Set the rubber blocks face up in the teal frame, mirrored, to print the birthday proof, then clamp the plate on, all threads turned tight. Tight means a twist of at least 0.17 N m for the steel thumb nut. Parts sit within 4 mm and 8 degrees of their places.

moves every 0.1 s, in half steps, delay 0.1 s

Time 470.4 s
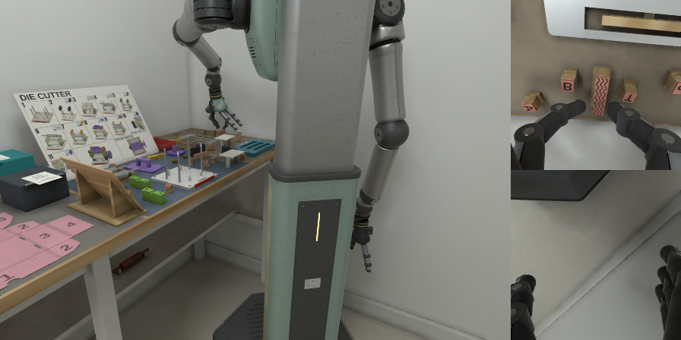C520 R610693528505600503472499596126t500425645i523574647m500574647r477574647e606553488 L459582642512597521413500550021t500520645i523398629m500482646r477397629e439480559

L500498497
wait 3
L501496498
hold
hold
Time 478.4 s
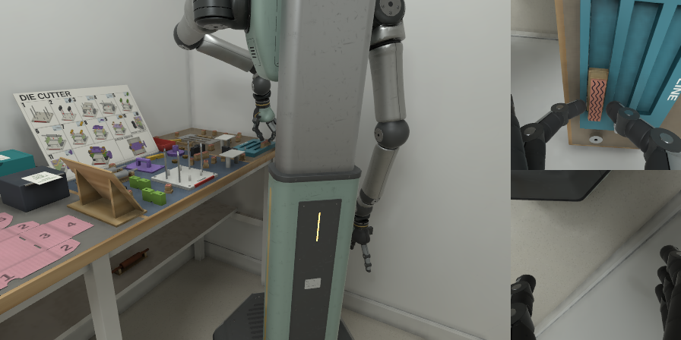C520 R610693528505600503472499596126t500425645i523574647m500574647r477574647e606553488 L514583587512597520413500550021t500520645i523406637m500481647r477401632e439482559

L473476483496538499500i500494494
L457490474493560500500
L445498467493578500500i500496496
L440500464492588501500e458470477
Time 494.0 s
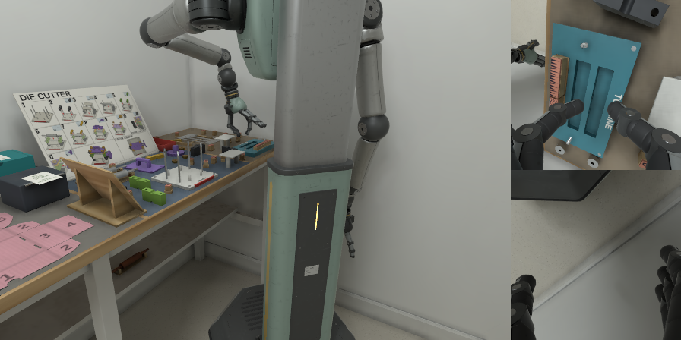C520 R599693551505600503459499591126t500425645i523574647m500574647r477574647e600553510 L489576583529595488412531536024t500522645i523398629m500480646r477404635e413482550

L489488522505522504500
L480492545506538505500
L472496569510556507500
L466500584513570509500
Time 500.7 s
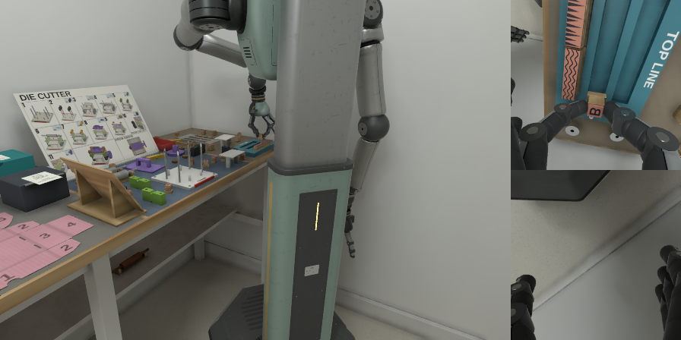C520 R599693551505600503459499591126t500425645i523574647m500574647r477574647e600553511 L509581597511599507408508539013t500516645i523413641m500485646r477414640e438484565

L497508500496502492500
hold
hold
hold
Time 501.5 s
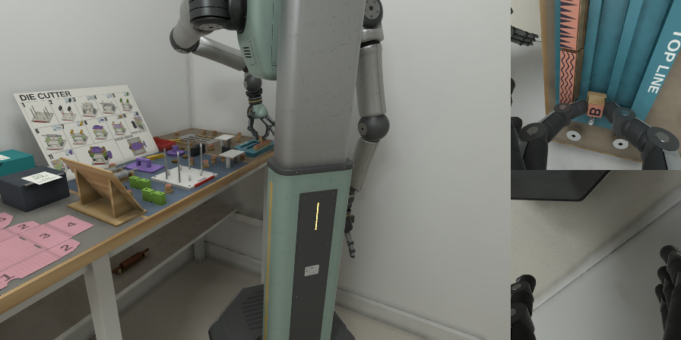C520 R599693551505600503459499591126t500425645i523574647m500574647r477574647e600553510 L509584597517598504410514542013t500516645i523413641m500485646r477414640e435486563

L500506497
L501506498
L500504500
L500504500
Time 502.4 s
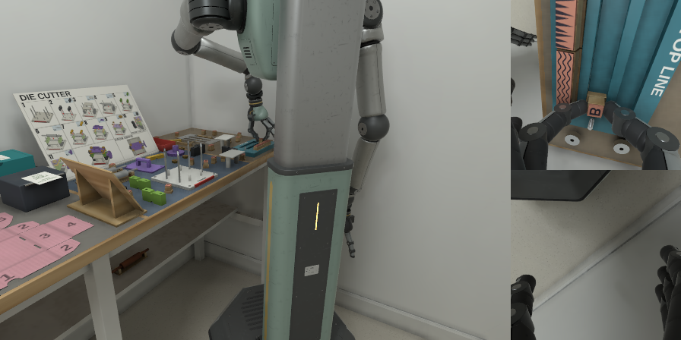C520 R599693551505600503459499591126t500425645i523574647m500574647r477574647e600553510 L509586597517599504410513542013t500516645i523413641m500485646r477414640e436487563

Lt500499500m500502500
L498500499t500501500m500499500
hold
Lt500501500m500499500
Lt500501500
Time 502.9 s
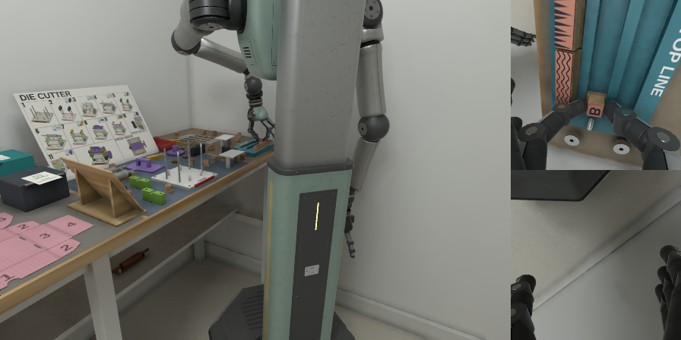C520 R599693551505600503459499591126t500425645i523574647m500574647r477574647e600553510 L509586598517599504410513542016t500517645i523413641m500483647r477414640e436488563

Lt500502500m500498500
hold
hold
Lt500502500i500496497r500495497
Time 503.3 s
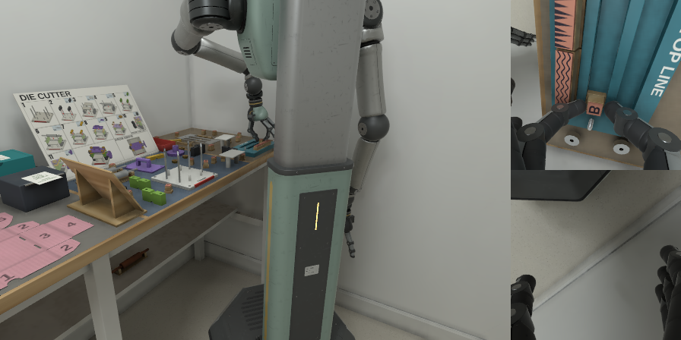C520 R599693551505600503459499591126t500425645i523574647m500574647r477574647e600553510 L509586598517599504410513542019t500518645i523413641m500482647r477414640e436488563

L498496499i500494496r500494497
L498490499
L498482499t500501500i500493496r500494496
L496472499t500502500i500492495m500499500r500493495
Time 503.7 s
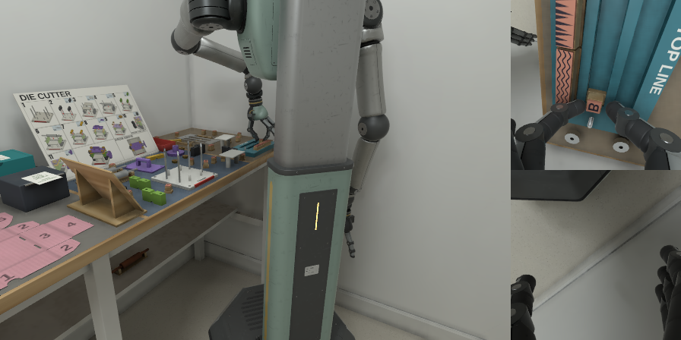C520 R599693551505600503459499591126t500425645i523574647m500574647r477574647e600553510 L509585598517599504410513542021t500520645i523408637m500481647r477408637e436487563

L486466502i500492494r500492494
L460476511502496501500i500495495r500493495
L431488519502492501500m500499500
L403496528500490500500i500496497r500498498
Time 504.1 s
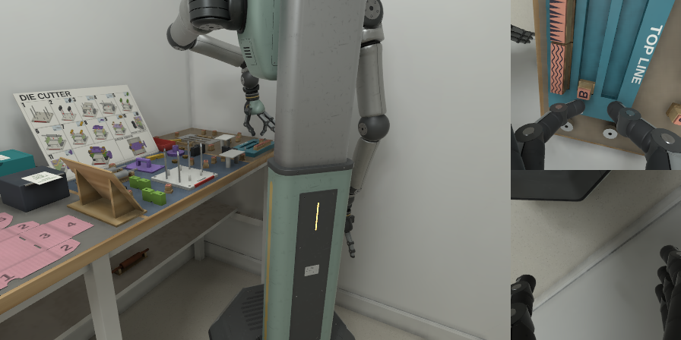C520 R599693551505600503459499591126t500425645i523574647m500574647r477574647e600553510 L503580600516599505409513540023t500522645i523401632m500481647r477399631e432484562

L384498537500488500500r500499499e442484468
L377500539502486501500i500496496e446482468
L376500538500486503500r500497497e452484467
L375500540500486503500e460490471
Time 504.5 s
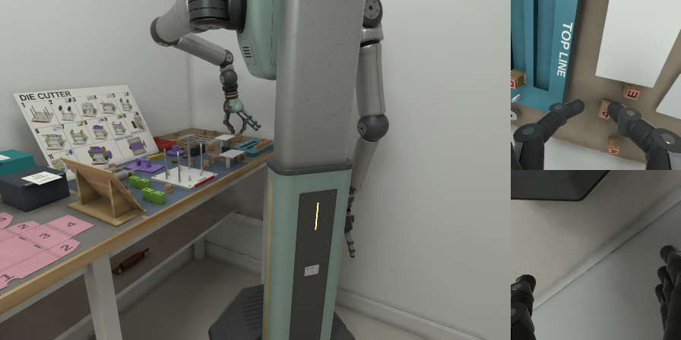C520 R599693551505600503459499591126t500425645i523574647m500574647r477574647e600553511 L478580608515599507406512532024t500522645i523398630m500480647r477400631e420480556

L375498540500486503500e467490474
L375500540500486503500e475492477
L375500540502484501500e482494487
L375500540502484501500
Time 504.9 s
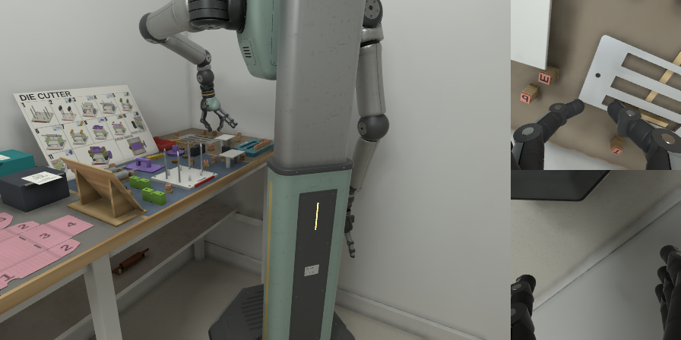C520 R599693551505600503459499591126t500425645i523574647m500574647r477574647e600553511 L451579618513599509403511522024t500522645i523398629m500480647r477400631e413478550

L376498541500486503500
L377500539500486503500
L381500537500486503500
L394500534500488503500
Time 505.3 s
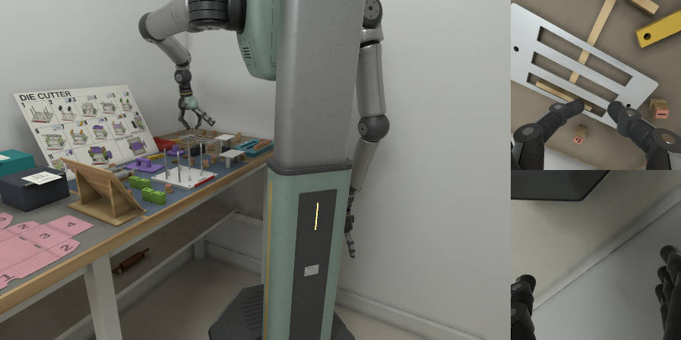C520 R599693551505600503459499591126t500425645i523574647m500574647r477574647e600553510 L427579626511599510401510512024t500522645i523398629m500480647r477400631e412478550

L412500530500490503500
L443500518502492501500
L470498508
L487498501
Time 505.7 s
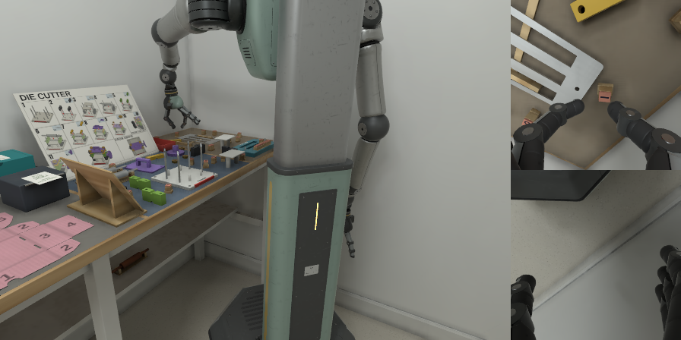C520 R599693551505600503459499591126t500425645i523574647m500574647r477574647e600553510 L408580633510599512401510505024t500522645i523398629m500480647r477400631e421481556

hold
hold
L502498497
hold
L501498498499498502500
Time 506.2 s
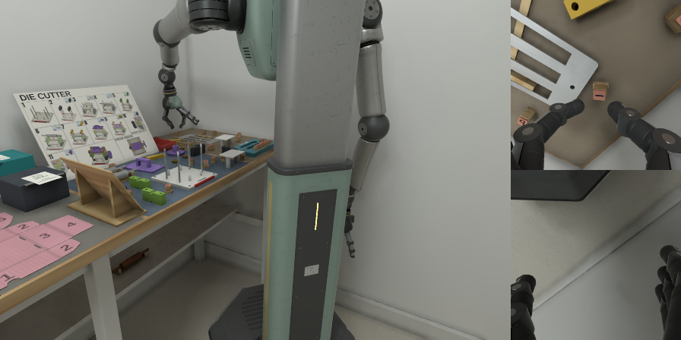C520 R599693551505600503459499591126t500425645i523574647m500574647r477574647e600553510 L406580633510599512401509505024t500522645i523398629m500480647r477400631e422482557

L501500498499496502500
L503504500500494500500
L500510500
L500516500500496500500
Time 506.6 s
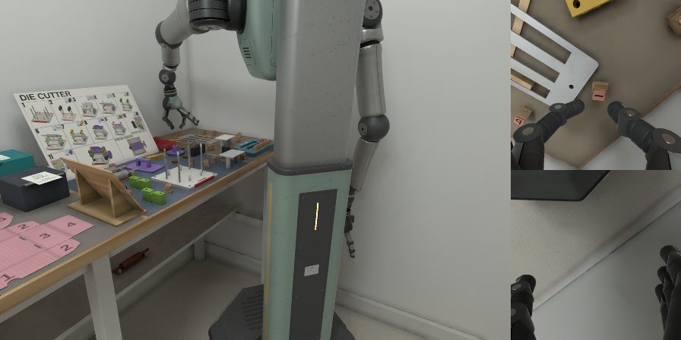C520 R599693551505600503459499591126t500425645i523574647m500574647r477574647e600553510 L406580634509599512400509501024t500522645i523398629m500480647r477400631e424483558

L501522498500496500500
L501524498
L502522497
L502516497t500498500m500502500r500498498
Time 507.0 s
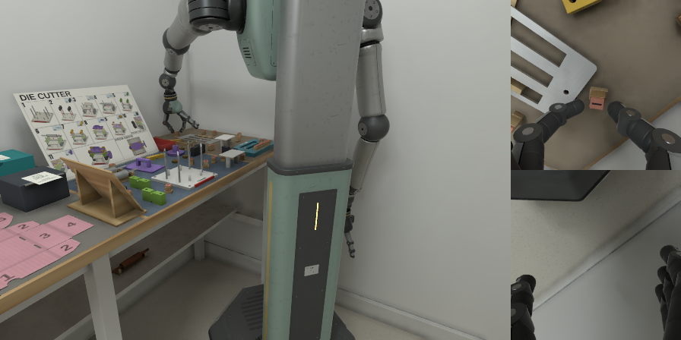C520 R599693551505600503459499591126t500425645i523574647m500574647r477574647e600553510 L406586634509599512400509500024t500522645i523398629m500480647r477400631e429488560

L499510494t500494500m500506500
L501504496
Lt500494500m500506500
Lt500494500m500506500r500497497
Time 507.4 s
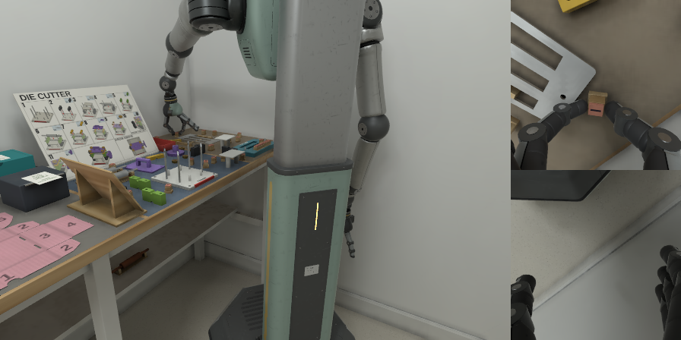C520 R599693551505600503459499591126t500425645i523574647m500574647r477574647e600553510 L406588634509599512400509500016t500518645i523398629m500484647r477400632e432490561

Lt500498499m500504498
L502496497t500496498i500503503m500508496r500500499
L502488497i500505504r500502501
L502474497t500494498i500506505m500509497r500503502
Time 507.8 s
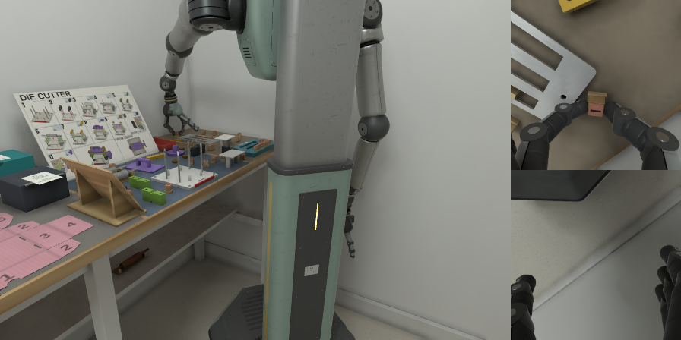C520 R599693551505600503459499591126t500425645i523574647m500574647r477574647e600553510 L406588634509599512400509500013t500517645i523399630m500486647r477402633e432490561

L502450494i500506505r500502501
L509434491i500506505m500508498
L529442484500504500500i500507505r500498499
L559462474500510500500e441460462
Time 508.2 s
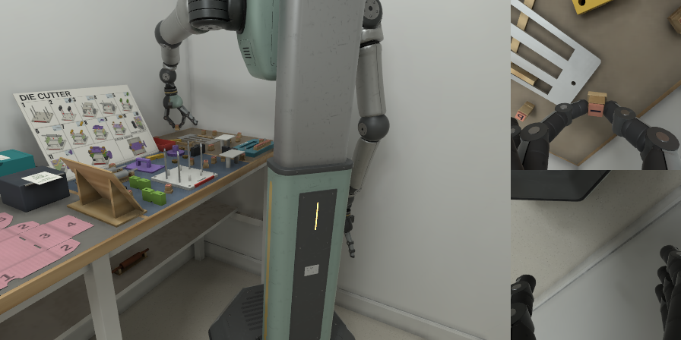C520 R599693551505600503459499591126t500425645i523574647m500574647r477574647e600553510 L407577634508599512400509500013t500516645i523406636m500486647r477410639e423483558

L590478462500514500500i500505503
L616490453500518500500i500504503
L627496449501520498500
L629496448501520498500
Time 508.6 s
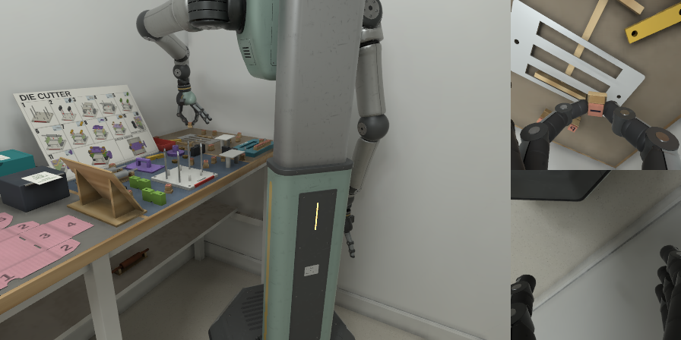C520 R599693551505600503459499591126t500425645i523574647m500574647r477574647e600553510 L428574625509599511401508511013t500516645i523411640m500486647r477406637e411476549

L629498448500520500500
L629500448498520499500i500499499
L630498447500520497500e520506520
L629498445501520498500e525500523
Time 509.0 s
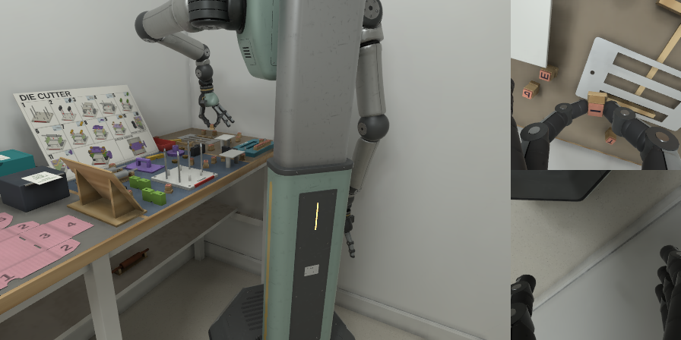C520 R599693551505600503459499591126t500425645i523574647m500574647r477574647e600553510 L455574614511599510404508525013t500516645i523412641m500486647r477406637e410478548

L628496447500518500500i500501500r500501500e538504533
L627498449500518500500
L628498450498520499500i500502501r500501501
L624500449498520499500r500505503
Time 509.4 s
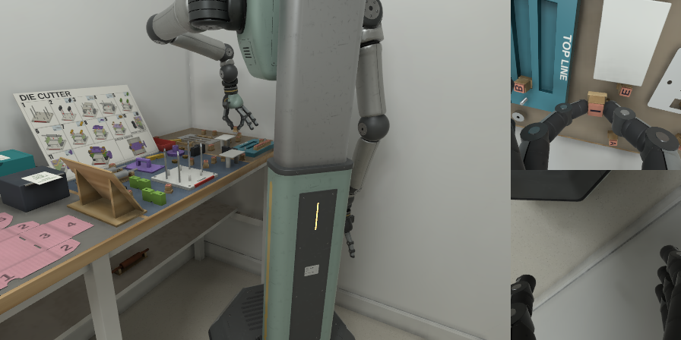C520 R599693551505600503459499591126t500425645i523574647m500574647r477574647e600553510 L483574602512599508408508538013t500516645i523413640m500486647r477408637e417479554

L610502454501516498500
L587508462501512498500r500502501
L552522476498508499500r500502501
L524536488498504499500
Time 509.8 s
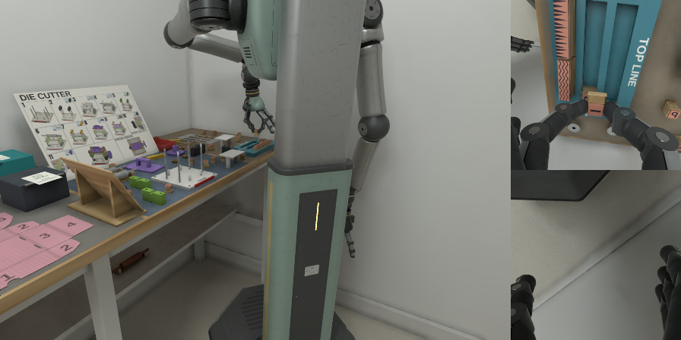C520 R599693551505600503459499591126t500425645i523574647m500574647r477574647e600553510 L505576594513599507413509549013t500516645i523414641m500486647r477411640e430482562

L506534495
L500522497
L500510497
hold
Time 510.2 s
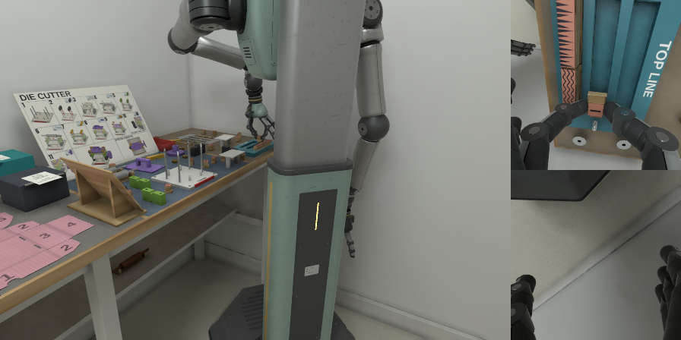C520 R599693551505600503459499591126t500425645i523574647m500574647r477574647e600553510 L507582593514599506413509549013t500516645i523414641m500486647r477413640e433487562

L498498499502500501500
hold
hold
L497502500496500495500
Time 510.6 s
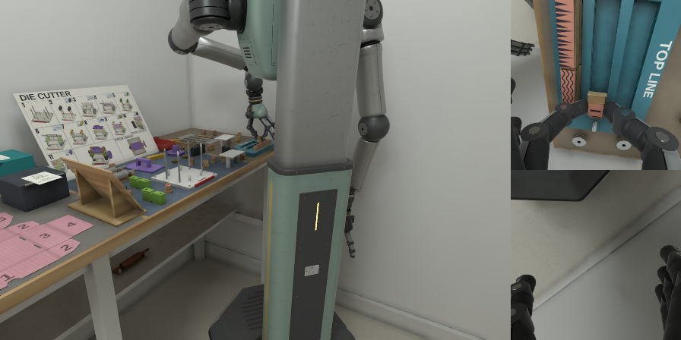C520 R599693551505600503459499591126t500425645i523574647m500574647r477574647e600553510 L507582593513599506413508549013t500516645i523414641m500486647r477413640e433487562

L496506502494500491500
L496508502
L498506499500500497500
L501506496
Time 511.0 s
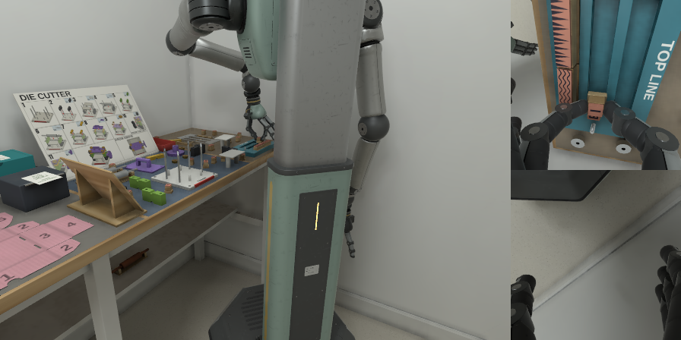C520 R599693551505600503459499591126t500425645i523574647m500574647r477574647e600553510 L507584594517598504414513549013t500516645i523414641m500486647r477413640e432488561

L502506497
L501506498
L500504500
L502502501
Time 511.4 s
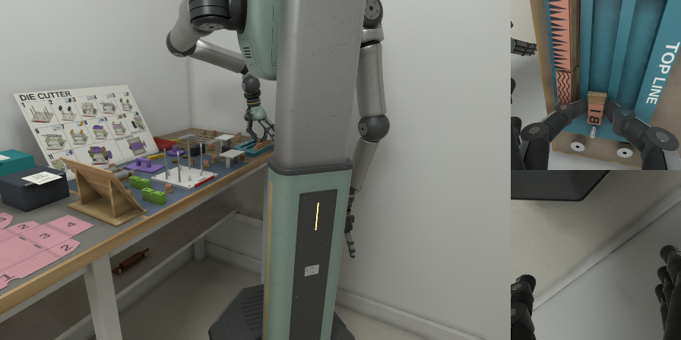C520 R599693551505600503459499591126t500425645i523574647m500574647r477574647e600553510 L507586593517598504414513549013t500516645i523414641m500486647r477413640e432489561

L502500501
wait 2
Lt500496499m500507498
L498498499t500499499m500502499
Lt500501500m500499500
hold
Lt500501500m500499500
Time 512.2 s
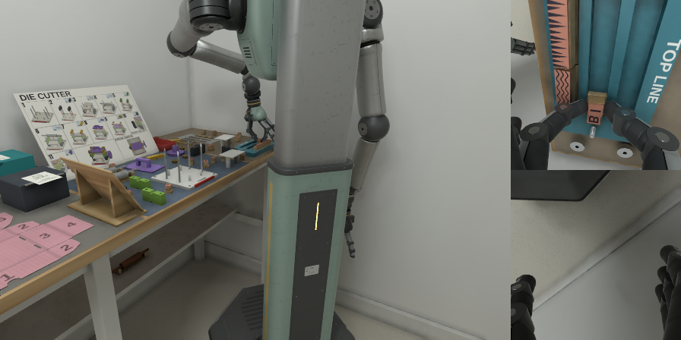C520 R599693551505600503459499591126t500425645i523574647m500574647r477574647e600553510 L507586594518598504414513549014t500517645i523414641m500485647r477413640e432490561

Lt500501500m500499500
Lt500504500m500497500
hold
Lt500502500i500495497r500496497
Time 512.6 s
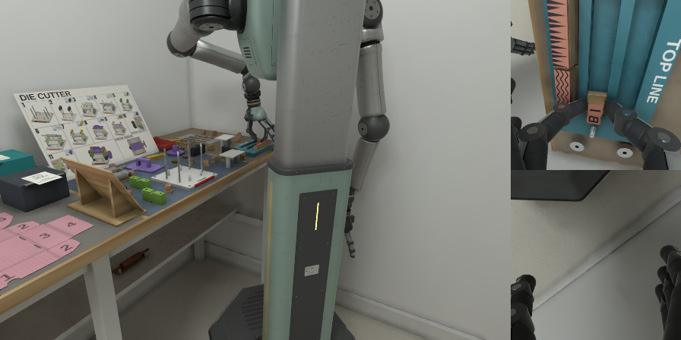C520 R599693551505600503459499591126t500425645i523574647m500574647r477574647e600553510 L507586594517598504414513549017t500518645i523414641m500483647r477413640e432490561

Li500490494r500491494
L498498499
L498490499e500490503
L498476499i500497498r500496497e499482504
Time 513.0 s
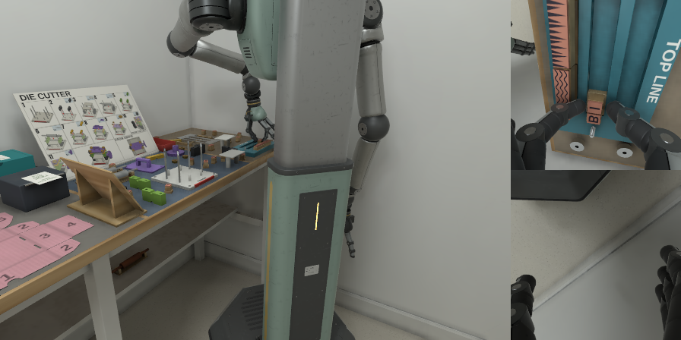C520 R599693551505600503459499591126t500425645i523574647m500574647r477574647e600553510 L507586594517598504414513549021t500520645i523405636m500481647r477406636e432490561

L497456498t500501499i500496497m500499499r500495496e493474502
L490442497500496500500r500495496e486470499
L467450501500488503500i500496497r500496496e471468492
L440472504499480504500i500496497r500497497
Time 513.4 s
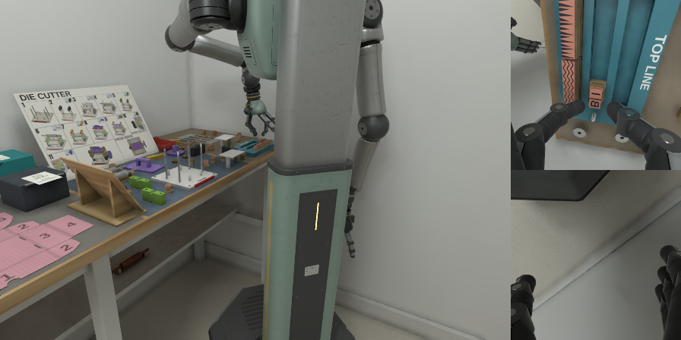C520 R599693551505600503459499591126t500425645i523574647m500574647r477574647e600553511 L506577594517598504413513548022t500521645i523401633m500481647r477401632e430484561

L409486510499470504500
L383494514500460507500i500498498
L371498515499456509500
L371500515497456508500
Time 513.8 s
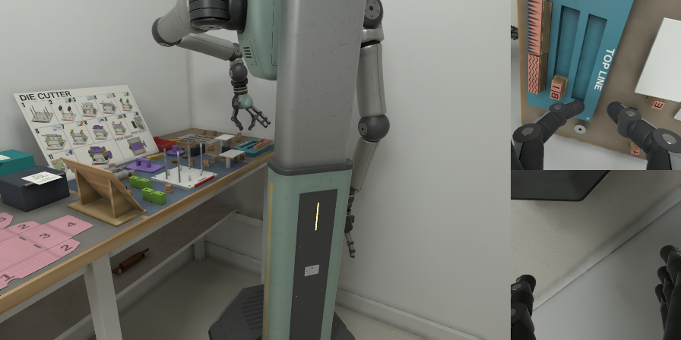C520 R599693551505600503459499591126t500425645i523574647m500574647r477574647e600553510 L488573597512599507404510528023t500521644i523398630m500480646r477398629e419481555

L369500516497456508500e451486459
L368500515497454508500
L369498516497454508500
L369498516494454508500
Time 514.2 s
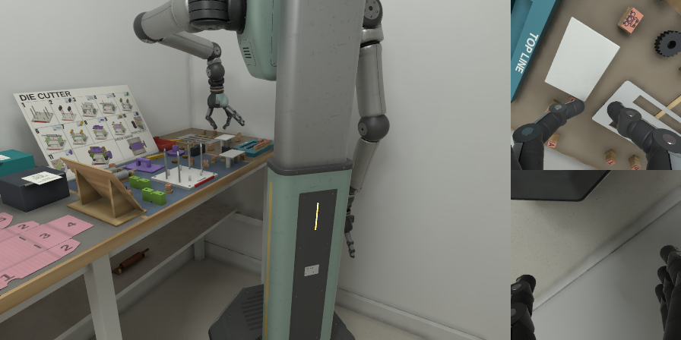C520 R599693551505600503459499591126t500425645i523574647m500574647r477574647e600553510 L459574601504600508400505494023t500521644i523398629m500480646r477398629e408478546

L371500517494454508500
L372500516494454505500
L372498516494456505500e493490492
L371500515494454505500e502474507
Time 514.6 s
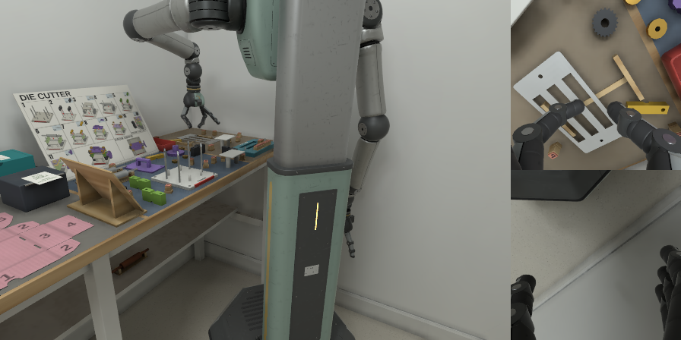C520 R599693551505600503459499591126t500425645i523574647m500574647r477574647e600553510 L431574605498600504408500460023t500521644i523398629m500480646r477398629e403478540

L372500516494454505500e515468523
L377498517492456504500e528488530
L389498516492462504500e537508537
Re499500502 L409506510495468504500e544522542
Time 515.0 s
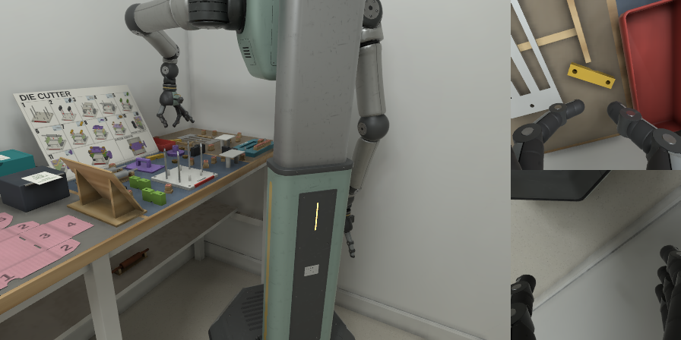C520 R599693551505600503459499591126t500425645i523574647m500574647r477574647e600553510 L402573609495600497427494432023t500521644i523398629m500480646r477398629e405473544

L441514506498478503500
L472526502499490502500
L491530499
L500516497
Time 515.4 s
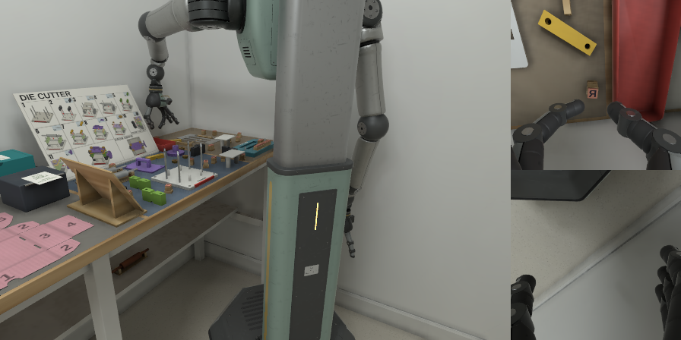C520 R599693551505600503459499591126t500425645i523574647m500574647r477574647e600553511 L388577611495600493439491421023t500521644i523398629m500480646r477398629e413478551

L502506497
hold
L501498498
hold
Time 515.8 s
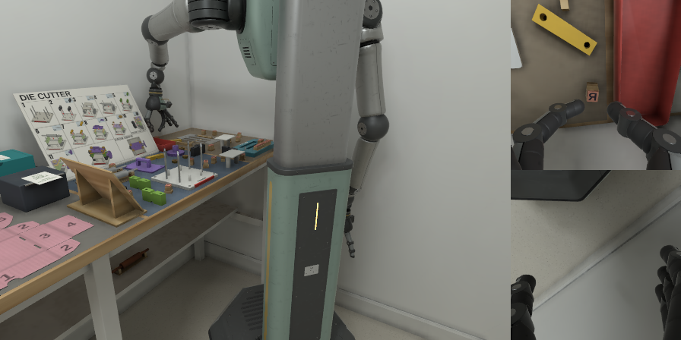C520 R599693551505600503459499591126t500425645i523574647m500574647r477574647e600553511 L388579611495600493439491421023t500521644i523398629m500480646r477398629e414480551

hold
L502498497
L502500497
L501502498
L500508500500502500500
L502514501
L503520500500502500500
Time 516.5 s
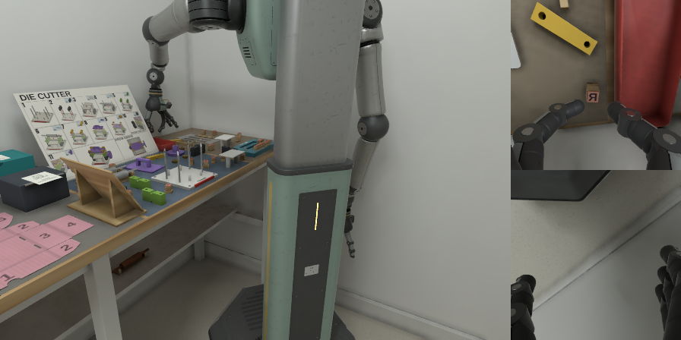C520 R599693551505600503459499591126t500425645i523574647m500574647r477574647e600553511 L387581611495600493439491421023t500521644i523398629m500480646r477398629e415481552

L501524498
L501524498
L502520497
L502514497t500498500m500503500
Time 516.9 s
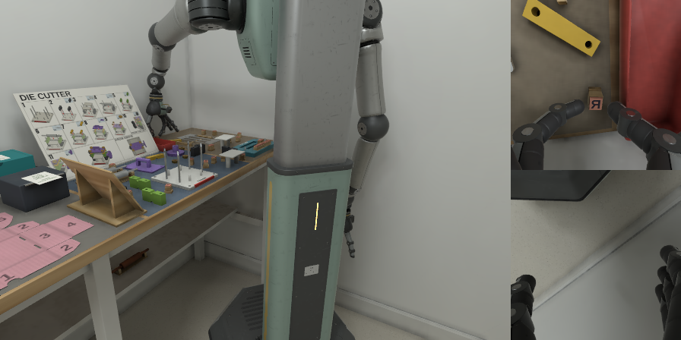C520 R599693551505600503459499591126t500425645i523574647m500574647r477574647e600553511 L387586612495600493438491422023t500521644i523398629m500480646r477398629e419486554

L501506496t500496500m500504500
L501502496m500504500
Lt500496500m500504500
L502498497t500496500m500504500
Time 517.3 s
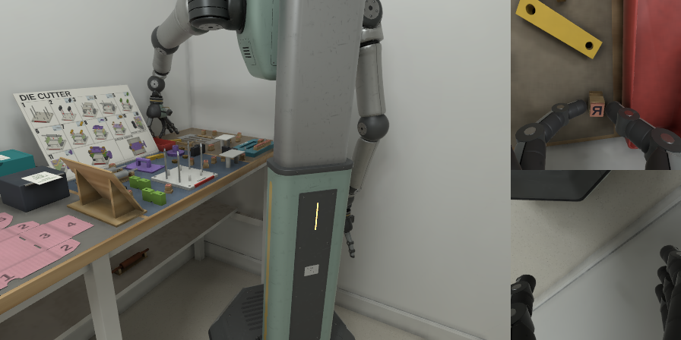C520 R599693551505600503459499591126t500425645i523574647m500574647r477574647e600553511 L387588612495600493438491422018t500519644i523398629m500483646r477398629e421487555

Lm500504500
L502492497t500501500m500501500
L502482497t500498499i500502502m500505498r500501502
L504470495500502500500t500497499i500506505m500507497r500504503
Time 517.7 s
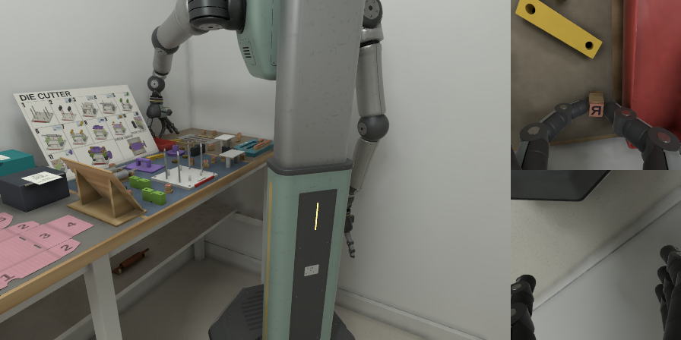C520 R599693551505600503459499591126t500425645i523574647m500574647r477574647e600553511 L387588612495600493438491422014t500517645i523398629m500485647r477398629e421487555

L506458495500506500500t500495499r500506505
L515460493502522501500i500506505r500506505
L528476488500544500500i500506505r500506504
L541490485501566498500i500506505r500506505
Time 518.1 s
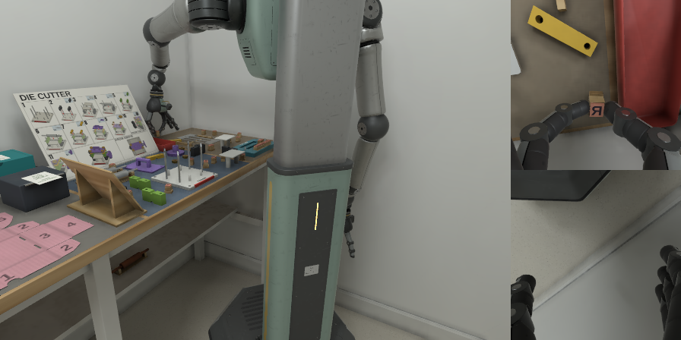C520 R599693551505600503459499591126t500425645i523574647m500574647r477574647e600553511 L389581612494600494432491427012t500516645i523403634m500486646r477403633e414480551

L550496482501584498500i500504503r500507504e464466474
L556496481500592500500i500501500r500505504
L560496479498596499500i500499499r500505503
L560498479500598497500
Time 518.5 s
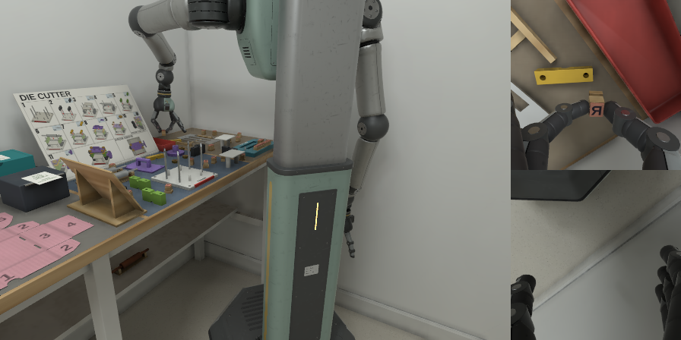C520 R599693551505600503459499591126t500425645i523574647m500574647r477574647e600553511 L399580608491600498403491476012t500516645i523409639m500486646r477410638e406473544

L559498481501596498500
L559498481501596498500e493472490
L560498479500596497500e495476494
L559498481498598499500e491494491
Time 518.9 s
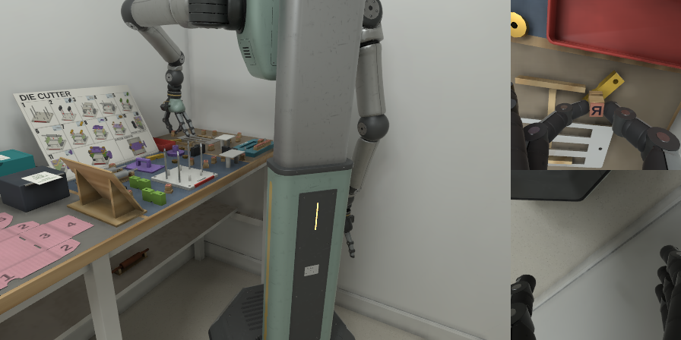C520 R599693551505600503459499591126t500425645i523574647m500574647r477574647e600553510 L410580605492600504408491539012t500516645i523410639m500486646r477413640e402467541

L556498481500596500500e488510486
L557498480500596500500e490504490
L557498480501596498500e495496494
L559498481501598498500e497500498
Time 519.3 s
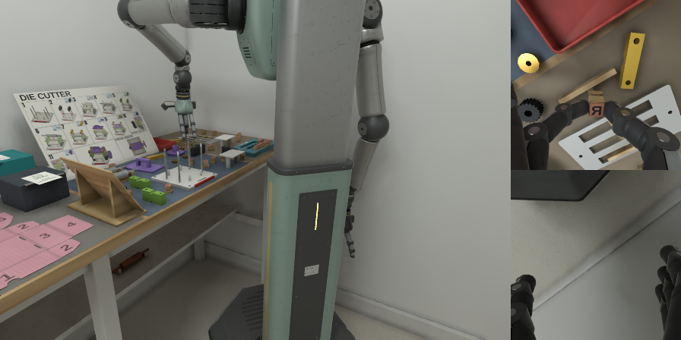C520 R599693551505600503459499591126t500425645i523574647m500574647r477574647e600553511 L424580600497600508465491593012t500516645i523410639m500486646r477413640e400467538

L559498481500598500500e504498505
L557496482500598500500e511492513
L556498481498596499500e509506511
L553500482498590499500
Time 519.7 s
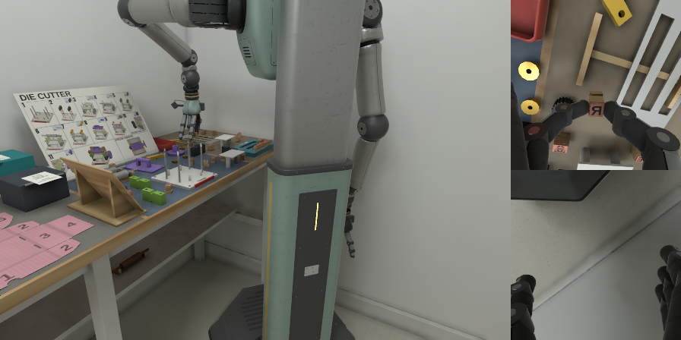C520 R599693551505600503459499591126t500425645i523574647m500574647r477574647e600553511 L436580596503600508537491592012t500516645i523410639m500486646r477413640e401466539

L547502483500582500500
L535508489501562498500
L522524494501534498500
L509530494500514500500
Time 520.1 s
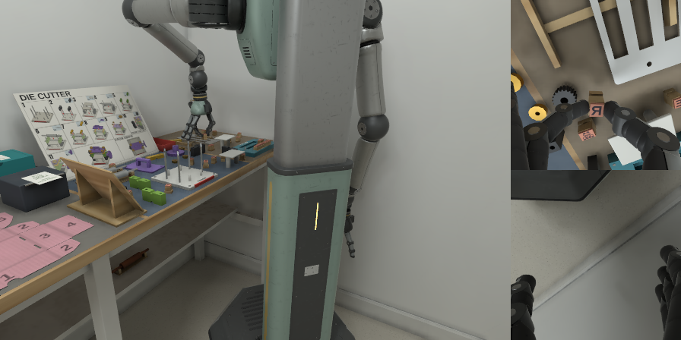C520 R599693551505600503459499591126t500425645i523574647m500574647r477574647e600553511 L446581593507600505582491556012t500516645i523410639m500486646r477413640e403466542

L502524497
L500516500e500526500
L501512498500500500500e496528495
L500508497
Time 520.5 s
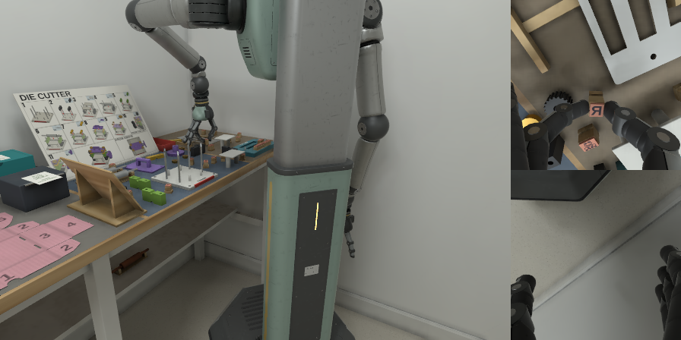C520 R599693551505600503459499591126t500425645i523574647m500574647r477574647e600553511 L448586593507600504586491551012t500516645i523410639m500486646r477413640e405470543

L498504499
Lt500496498m500505498r500501500
L501500498
hold
